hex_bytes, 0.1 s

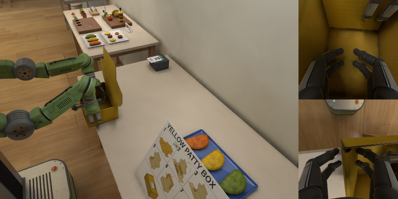R -296 771 758, -7 98 17, -42 -19 89, 41, tips 18 -30 146, 18 27 145, -18 27 146, -18 -26 145. L -305 790 904, 26 83 -49, -88 0 -47, 23, tips 18 20 146, 18 -19 147, -18 -20 146, -18 20 147. Base. Camera 1618, 0 65 76, 100 0 0

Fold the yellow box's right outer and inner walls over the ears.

7FF7E380087E7F97FFC718008217F98007E17F48007DC7F38008257F3800800800800800800D06800800800800800800800800800800800800800800800
